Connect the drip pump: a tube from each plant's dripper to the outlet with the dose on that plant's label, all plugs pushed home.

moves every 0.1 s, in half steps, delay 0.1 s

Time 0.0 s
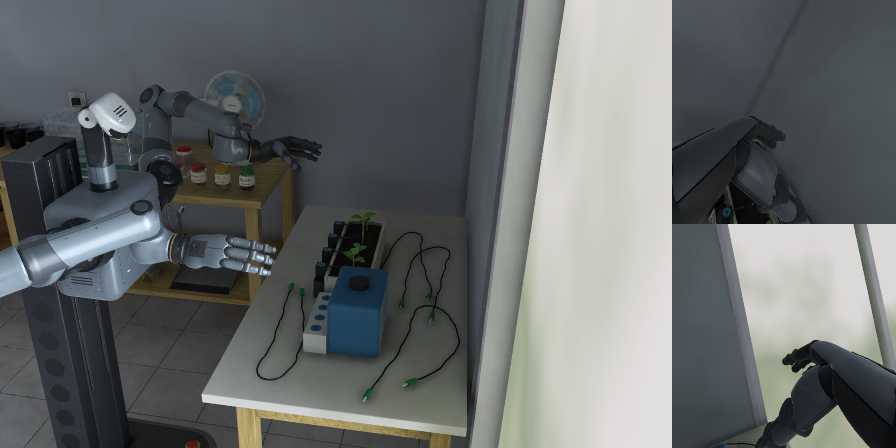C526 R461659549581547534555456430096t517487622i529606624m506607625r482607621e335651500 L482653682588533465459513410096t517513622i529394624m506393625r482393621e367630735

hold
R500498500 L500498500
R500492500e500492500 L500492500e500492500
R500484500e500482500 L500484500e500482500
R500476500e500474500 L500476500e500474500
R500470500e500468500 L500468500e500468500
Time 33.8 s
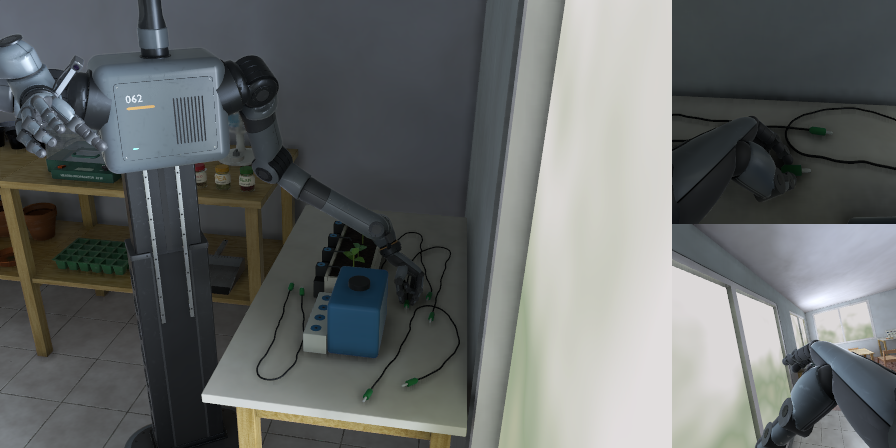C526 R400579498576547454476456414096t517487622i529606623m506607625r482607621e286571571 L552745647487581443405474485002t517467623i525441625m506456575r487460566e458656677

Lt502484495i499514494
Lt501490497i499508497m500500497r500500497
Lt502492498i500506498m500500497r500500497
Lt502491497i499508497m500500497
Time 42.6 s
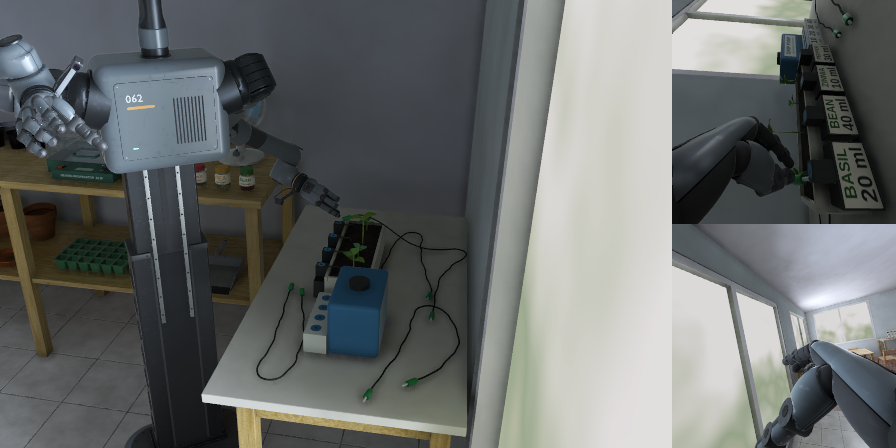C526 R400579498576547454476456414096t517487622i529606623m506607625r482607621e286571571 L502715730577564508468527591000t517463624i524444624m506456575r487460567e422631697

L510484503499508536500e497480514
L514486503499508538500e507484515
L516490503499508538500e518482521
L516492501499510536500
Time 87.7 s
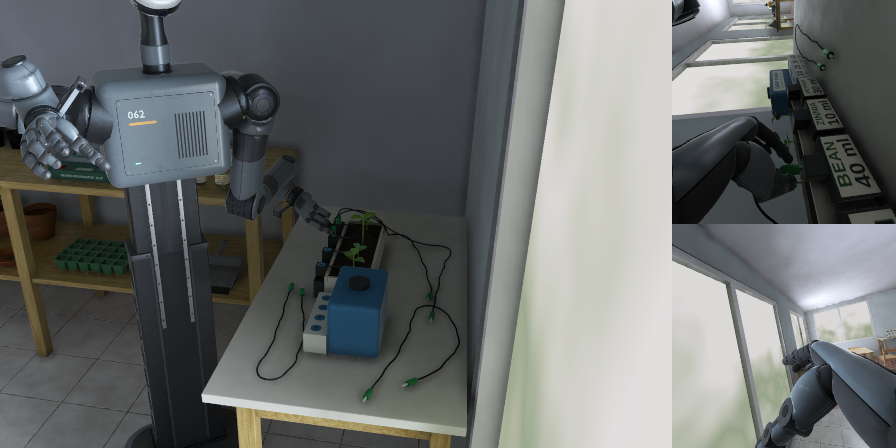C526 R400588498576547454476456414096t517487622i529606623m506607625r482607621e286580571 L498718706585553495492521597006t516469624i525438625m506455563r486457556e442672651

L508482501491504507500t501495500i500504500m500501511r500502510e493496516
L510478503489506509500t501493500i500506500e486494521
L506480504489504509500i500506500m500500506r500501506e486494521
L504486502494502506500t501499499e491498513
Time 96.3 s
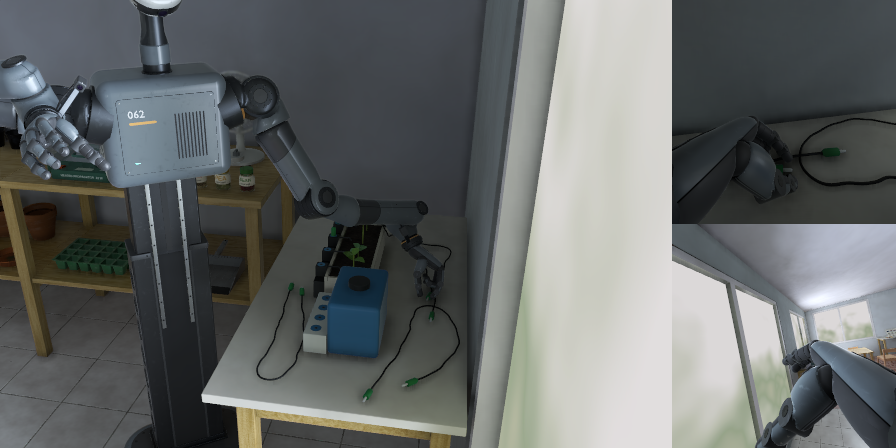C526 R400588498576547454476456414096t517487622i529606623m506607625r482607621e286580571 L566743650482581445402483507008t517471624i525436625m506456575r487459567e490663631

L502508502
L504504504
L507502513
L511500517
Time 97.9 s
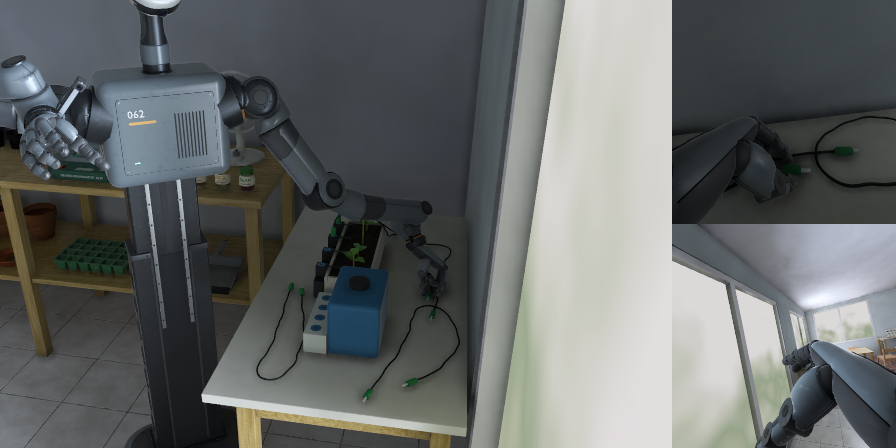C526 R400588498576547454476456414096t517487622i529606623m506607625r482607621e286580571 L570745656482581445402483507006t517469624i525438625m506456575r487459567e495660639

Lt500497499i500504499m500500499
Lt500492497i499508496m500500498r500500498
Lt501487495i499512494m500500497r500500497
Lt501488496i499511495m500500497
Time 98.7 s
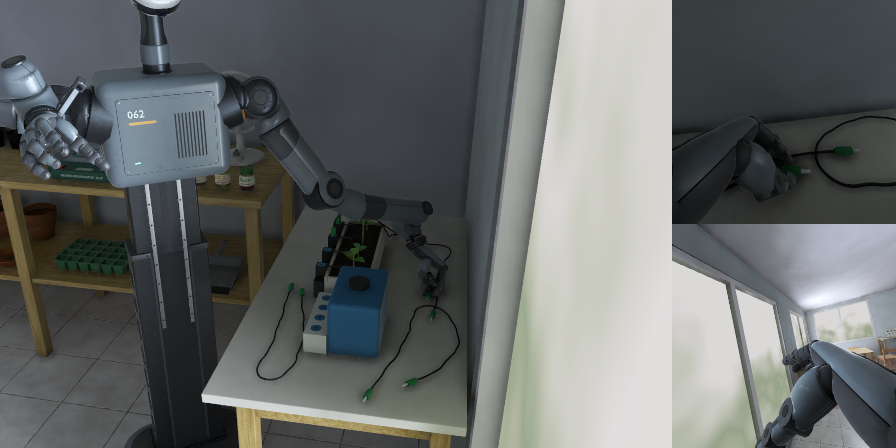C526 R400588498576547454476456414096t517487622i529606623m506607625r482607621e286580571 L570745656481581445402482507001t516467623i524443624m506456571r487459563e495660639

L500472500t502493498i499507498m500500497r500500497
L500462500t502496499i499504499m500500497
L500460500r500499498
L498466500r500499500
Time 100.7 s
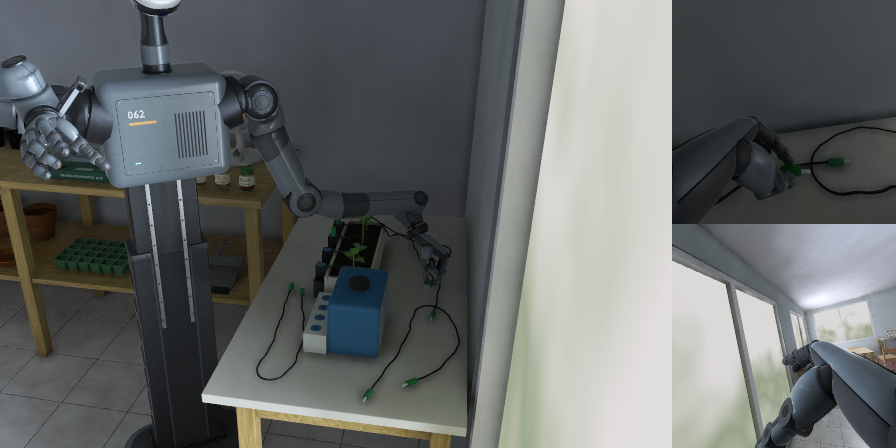C526 R400588498576547454476456414096t517487622i529606623m506607625r482607621e286580571 L570735656481582445402481507001t516466624i524442625m506455564r486457557e479668648

L512468495519504509500
L521450493527504512500i499509497
L521436490531504514500t503488496i499511496
L517424485535506517500t503486496i499513496
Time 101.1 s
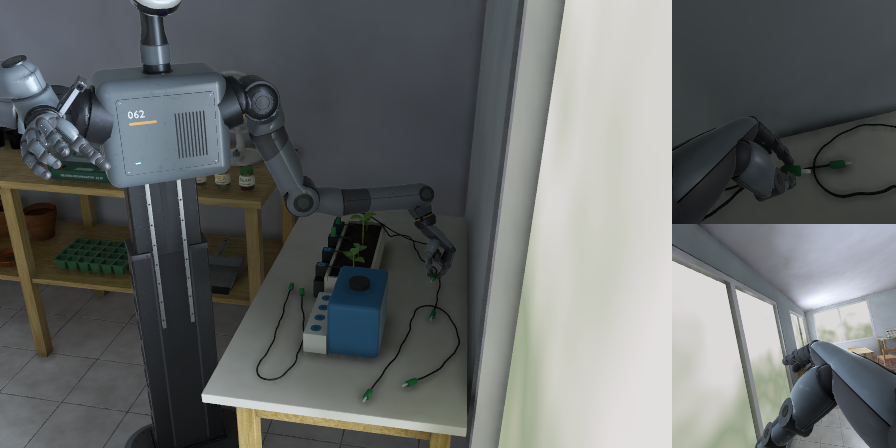C526 R400588498576547454476456414096t517487622i529606623m506607625r482607621e286580571 L573728656473587459404473505002t517467624i524443625m506455563r486457556e479668649

L511420483535506517500t503484495i499515494
L503418480535506517500t503483495i498517493
L492420477535506513500t504481493i499519491
L480422472538506507500t505480493
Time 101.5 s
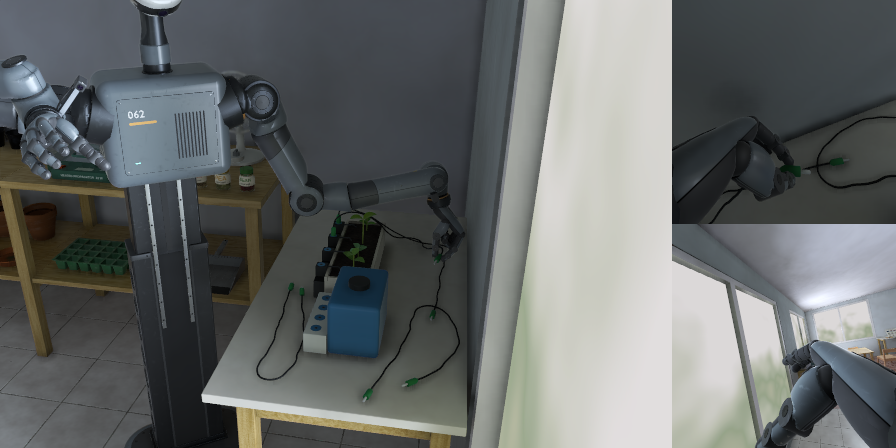C526 R400588498576547454476456414096t517487622i529606623m506607625r482607621e286580571 L574711653462591484408461501000t516466623i524443625m506455563r486457556e483667648

L470428468538506503500
L460434465538504501500
L453438462538506499500
L449444462538506497500
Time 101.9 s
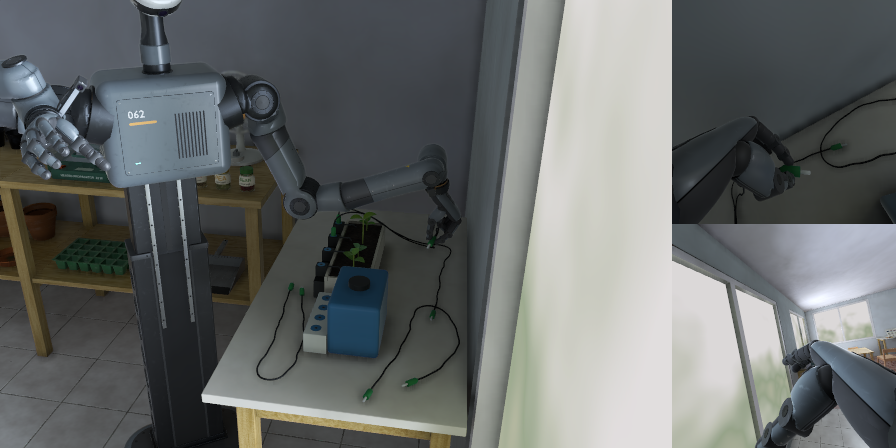C526 R400588498576547454476456414096t517487622i529606623m506607625r482607621e286580571 L567695646461591512408462492000t515466623i524444625m506455563r486457556e481668645

L443450462537506493500
L439456459535506489500
L435462459535506487500
L429466459535508487500
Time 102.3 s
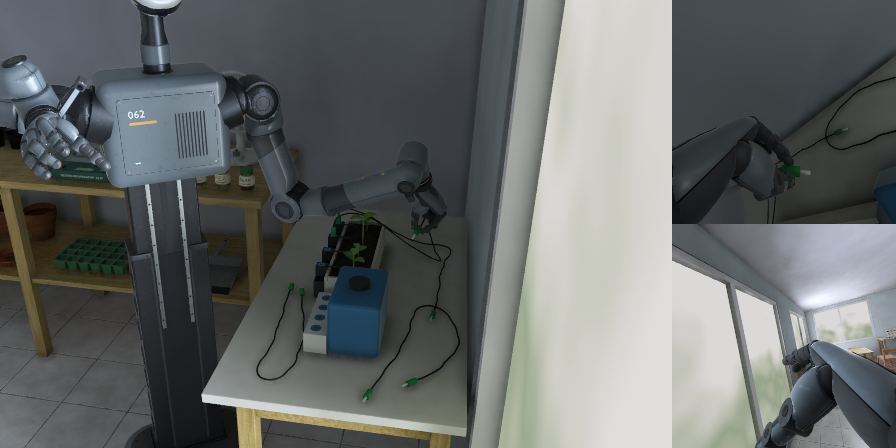C526 R400588498576547454476456414096t517487622i529606623m506607625r482607621e286580571 L556685639469587538405472487000t515466623i524444625m506455563r486457556e473670645

L427472459535508487500
L429478459535508485500
L427484457531510482500
L425490458528516480500
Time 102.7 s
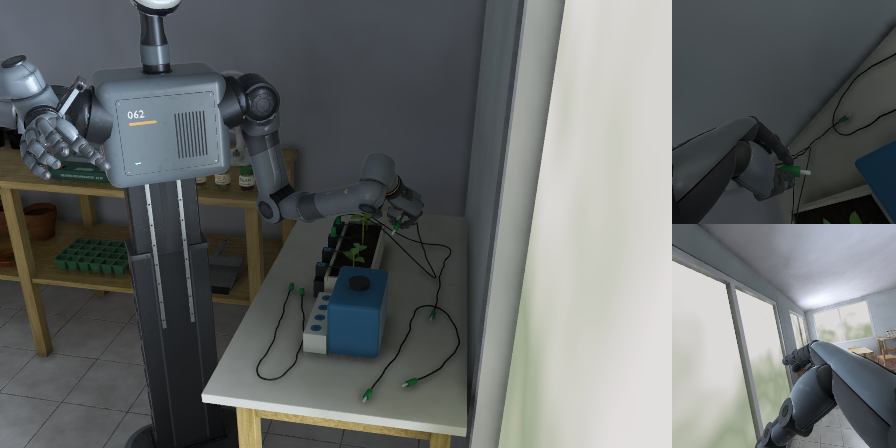C526 R400588498576547454476456414096t517487622i529606623m506607625r482607621e286580571 L541678630483578561402487488000t515466623i524444625m506455563r486457556e464672648

L423494458524520478500
L423498458522520478500
L423502460516522477500e459492543
L423508460506526478500t507480493e458488553
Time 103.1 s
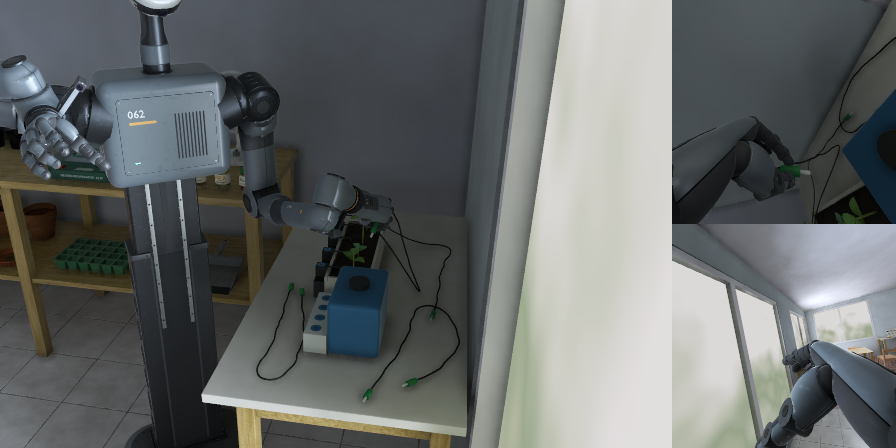C526 R400588498576547454476456414096t517487622i529606623m506607625r482607621e286580571 L525676621505567574400506502000t515466623i524444625m506455563r486457556e453672654

L425514462497530480500e458482559
L427520463493532481500e464478559
L429526463493532483500e476476558
L431534463495534484500
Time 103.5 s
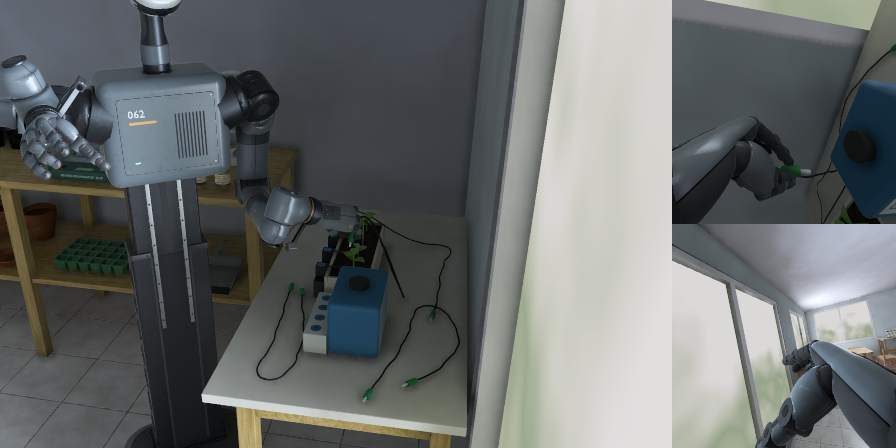C526 R400588498576547454476456414096t517487622i529606623m506607625r482607621e286580571 L510679613532566568405521524000t516466623i524444625m506455563r486457556e445669666

L435544463497536486500
L441552464499538488500
L448558466499538490500
L454566469500538494500e510484531
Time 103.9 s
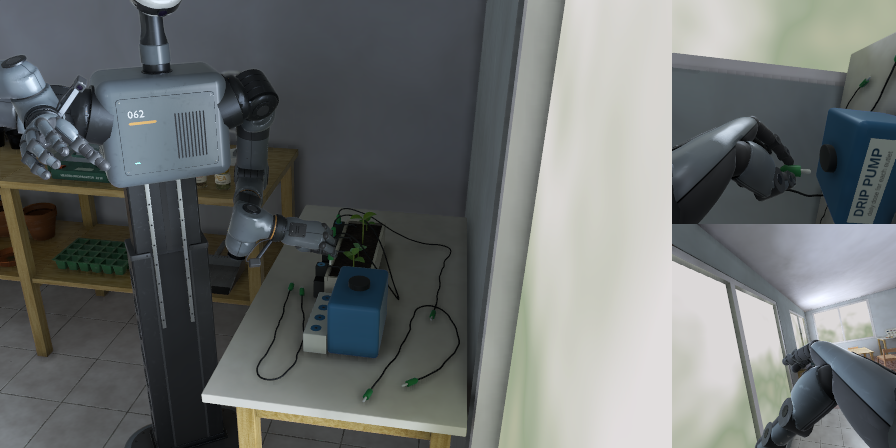C526 R400588498576547454476456414096t517487622i529606623m506607625r482607621e286580571 L497688604556562555418532547000t516466623i524444625m506455563r486457556e443664677

L462572473502538496500e512486527
L470576476504540498500
L478580478506540500500
L485582481508540501500
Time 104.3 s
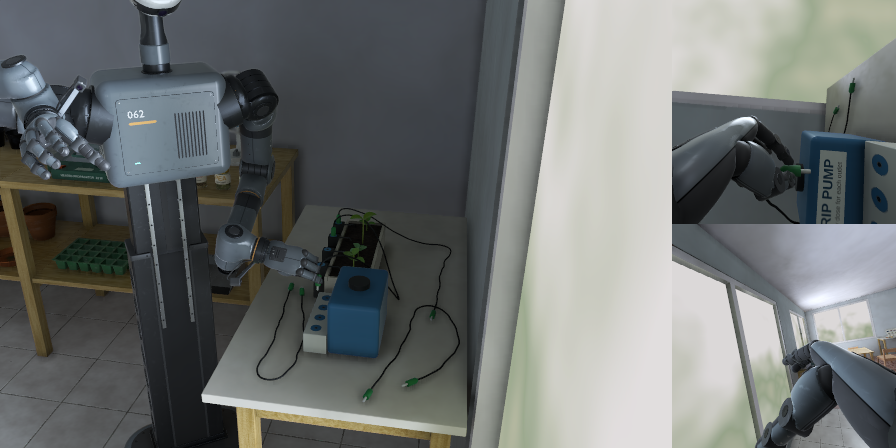C526 R400588498576547454476456414096t517487622i529606623m506607625r482607621e286580571 L490701599570560540433533566000t516466624i524444625m506455563r486457556e447661683

L493576485506536500500
L499564490504532500500
L500546494504526502500
L502528498504518502500
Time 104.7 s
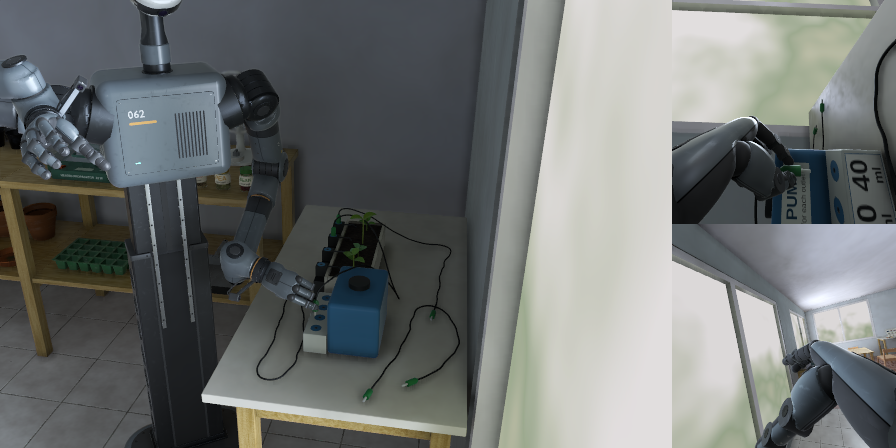C526 R400588498576547454476456414096t517487622i529606623m506607625r482607621e286580571 L488718595579558521455530585000t517466624i524444625m506455563r486457556e456660684

L502514498502510500500t505481494i498516493
L500506498t505487496i499511496
Lt504490497i499508497
hold
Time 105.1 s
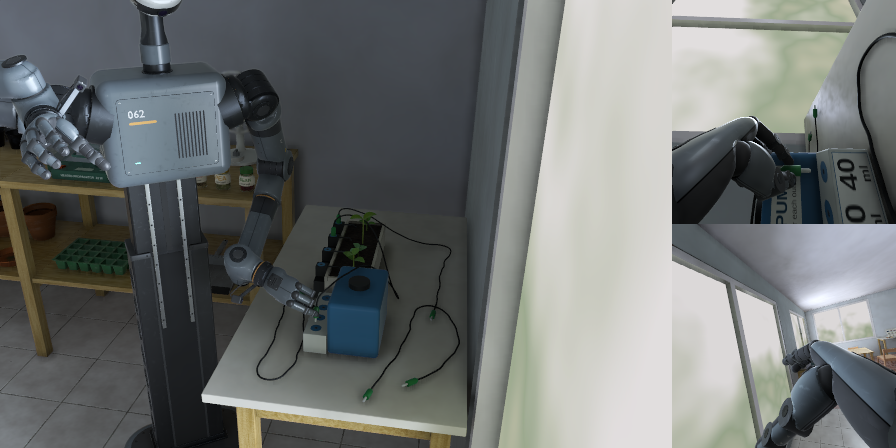C526 R400588498576547454476456414096t517487622i529606623m506607625r482607621e286580571 L489721594580558517461528588001t517466624i524443625m506455563r486457556e459659685

hold
hold
hold
hold
L500506500504500498500
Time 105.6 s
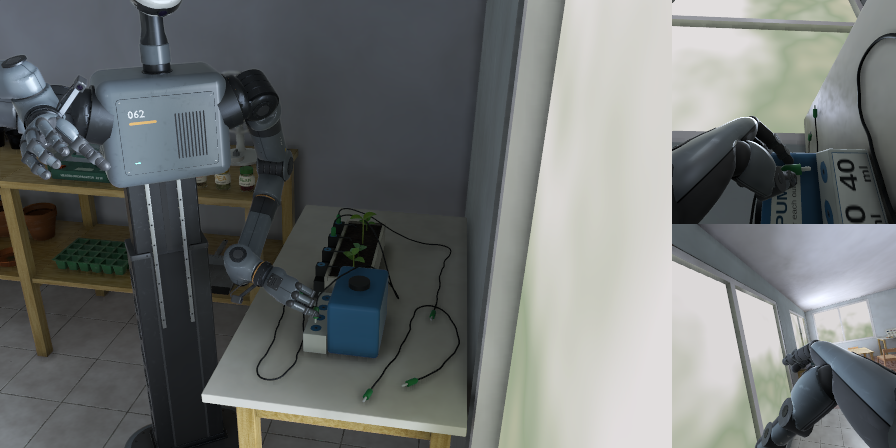C526 R400588498576547454476456414096t517487622i529606623m506607625r482607621e286580571 L489721594580558517461528588001t518466624i524442625m506455563r486457556e459659685

L498514502508500497500
L498518502508500497500
L500516500508500497500
L500510500
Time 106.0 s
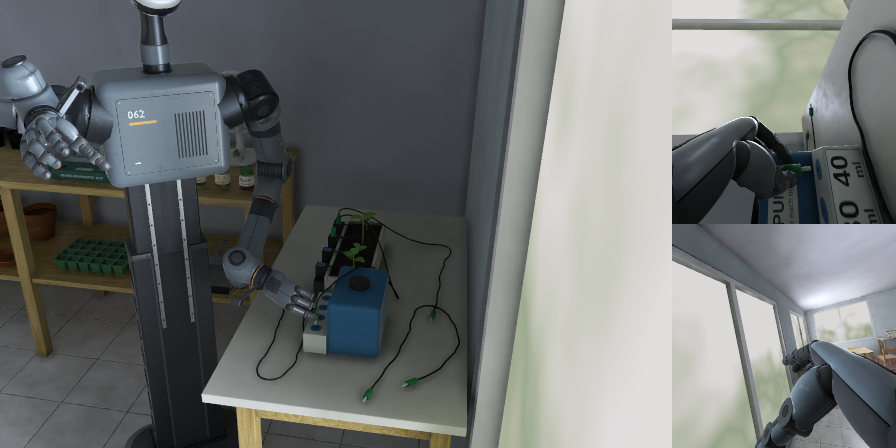C526 R400588498576547454476456414096t517487622i529606623m506607625r482607621e286580571 L488723595581556519461525589001t518466624i524442625m506455563r486457556e458660684

L500504500502500498500
Lt501490497
hold
hold
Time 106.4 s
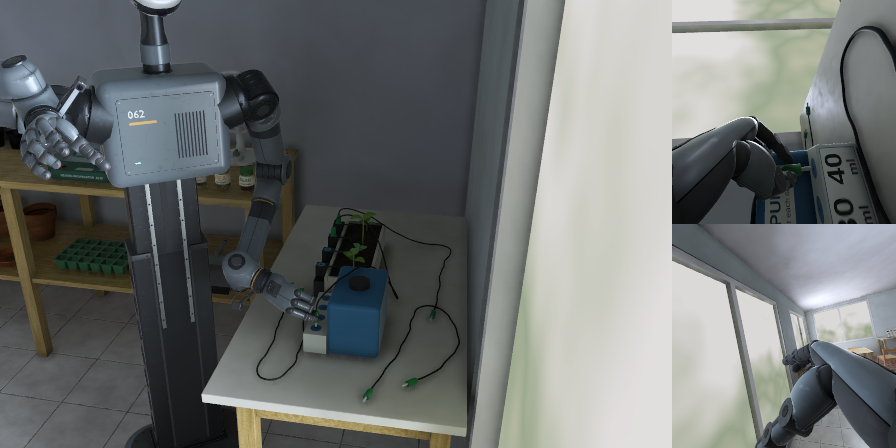C526 R400588498576547454476456414096t517487622i529606623m506607625r482607621e286580571 L489724595582554521462523589001t518466624i524442625m506455563r486457556e458661683

hold
hold
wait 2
L500502500
L500504498
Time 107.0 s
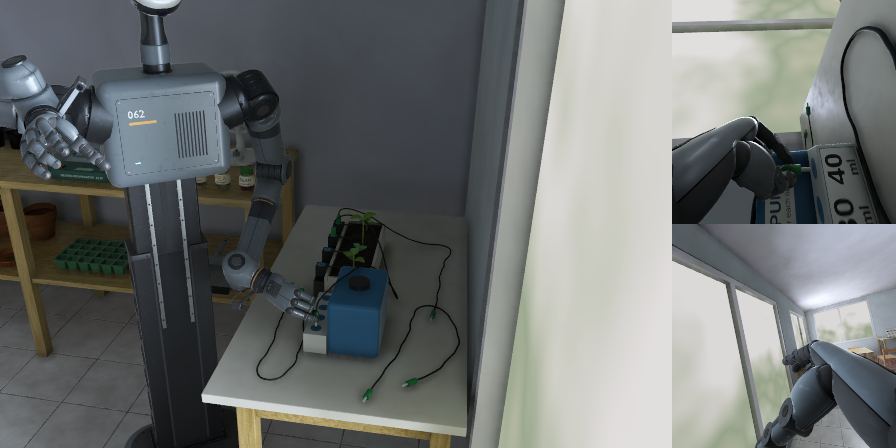C526 R400588498576547454476456414096t517487622i529606623m506607625r482607621e286580571 L489724595582554521462523589001t517466624i524442625m506455563r486457556e458661683

L500506498
L500506498
L500508500
L500508500
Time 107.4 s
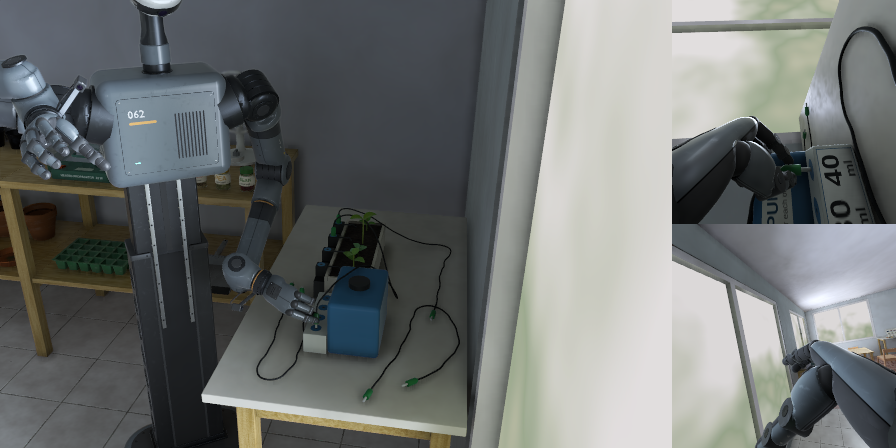C526 R400588498576547454476456414096t517487622i529606623m506607625r482607621e286580571 L489726594582554521462524589001t517466624i524442625m506455563r486457556e458661682

L500506500
hold
hold
L500506500
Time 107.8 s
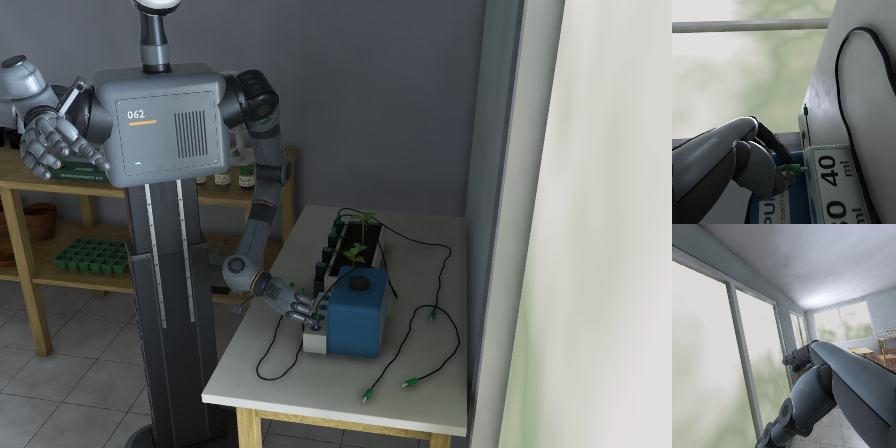C526 R400588498576547454476456414096t517487622i529606623m506607625r482607621e286580571 L489727594582554521462524589001t517466624i524442625m506455563r486457556e458662681

L502510500
L502510500t502490497i499511496
L502512502t503488496i499513495
Lt504486496i499515494
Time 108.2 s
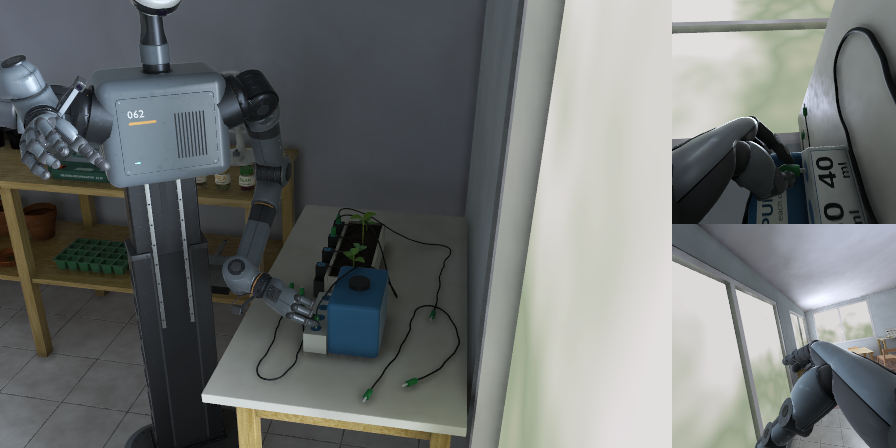C526 R400588498576547454476456414096t517487622i529606623m506607625r482607621e286580571 L489727594582554521462524589000t516465623i524442625m506455563r486457556e458662681

Lt505485495i499517493
L502506502t505483494i498519492
Lt505481493i498520491
hold
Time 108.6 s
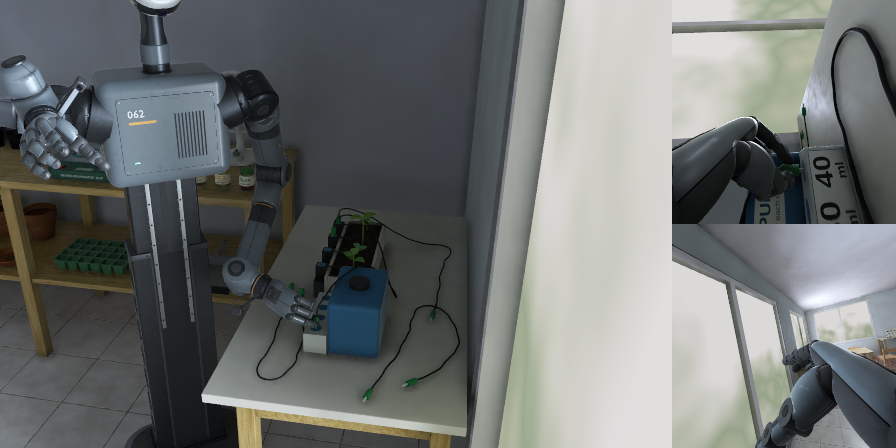C526 R400588498576547454476456414096t517487622i529606623m506607625r482607621e286580571 L488728594582554521462524589000t515465623i524442625m506455563r486457556e458662681

L502504504t505482494
L502506506
hold
Lt506483494i499519492
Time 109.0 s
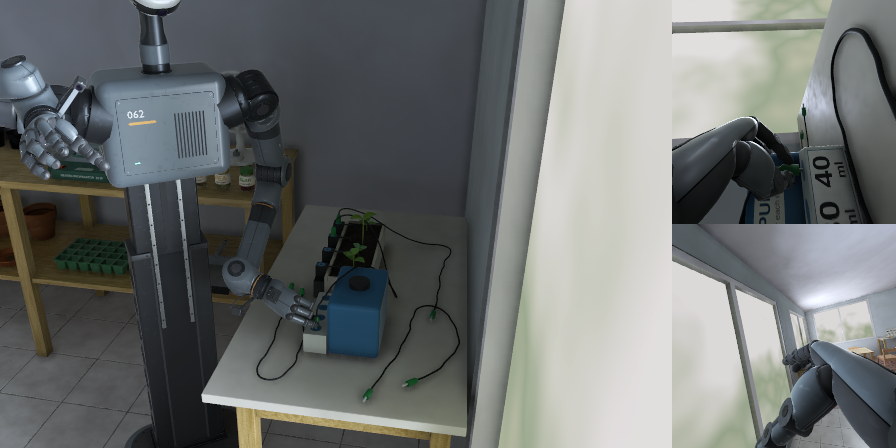C526 R400588498576547454476456414096t517487622i529606623m506607625r482607621e286580571 L488728594582554520462524589000t515464623i524442625m506455563r486457556e458662681

hold
hold
L502504502t503491498i499510497
L500502498500500500500t499500500i500501500
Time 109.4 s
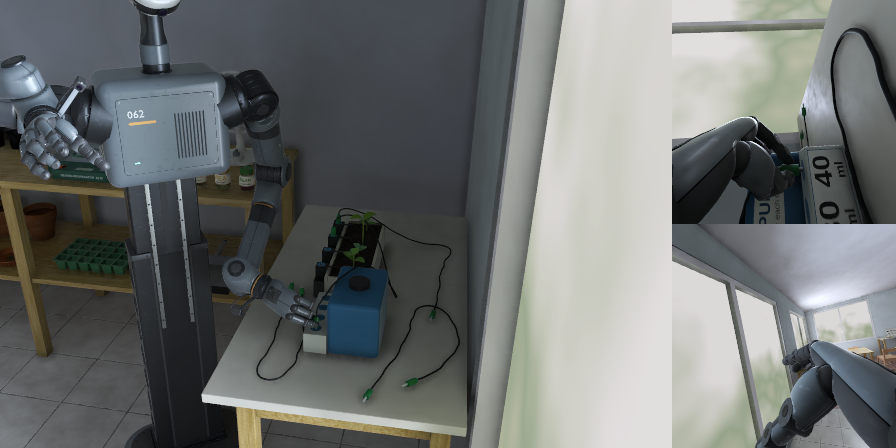C526 R400588498576547454476456414096t517487622i529606623m506607625r482607621e286580571 L488728595582554520462524589000t516464623i524442625m506455563r486457556e458662681

Lt500501500i500499500
Lt500501500i500499500
L500500500t501502499i500498499
Lt501502500i500497500
